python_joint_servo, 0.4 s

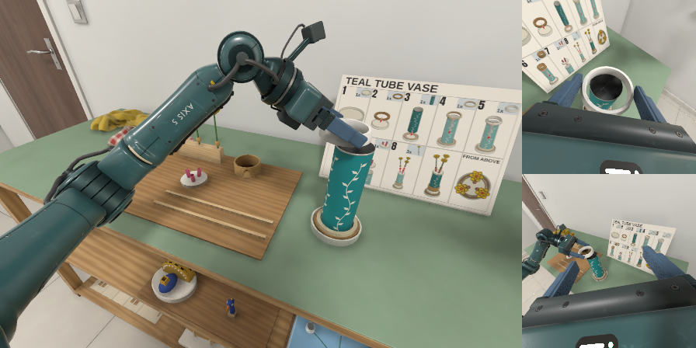R joints 30 91 36 118 -65 72 12, 342 -310 456, 83 48 -29, 51 -86 5, 110. L joints 74 24 -45 96 -96 71 -7, 523 -23 251, 29 -79 -54, -94 -34 1, 87. Torso joints 251. Base. Head 14 34. Camera 115 22 417, 80 20 -56, 25 -97 0
right.servo_j([0.518, 1.595, 0.625, 2.066, -1.141, 1.254, 0.203])
right.gripper.move(0.110)
left.servo_j([1.296, 0.417, -0.792, 1.673, -1.672, 1.243, -0.119])
left.gripper.move(0.087)
torso.move(0.251)
base.move(0.000, 0.000, 0.000)
head.move(0.251, 0.600)

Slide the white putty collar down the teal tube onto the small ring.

right.servo_j([0.518, 1.594, 0.625, 2.066, -1.141, 1.255, 0.202])
left.servo_j([1.293, 0.391, -0.809, 1.651, -1.694, 1.225, -0.121])
left.gripper.move(0.082)
